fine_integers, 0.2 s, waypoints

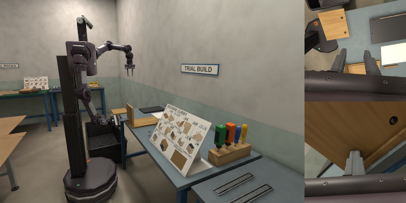R 392 -97 40, 97 25 0, 19 -74 -65, 0. L 445 287 419, 0 0 -100, 100 0 0, 36. Base. Camera 402 -1482 556, 16 96 -24, 99 -16 0
39174,-9668,4004,-18079,4101,-16457,0,44541,28748,41921,-22230,-22198,15,3576,0,0,0

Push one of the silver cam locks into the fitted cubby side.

37471,-10112,4036,-18099,4098,-16454,3000,44592,28763,41900,-22231,-22199,18,3576,5,9,3
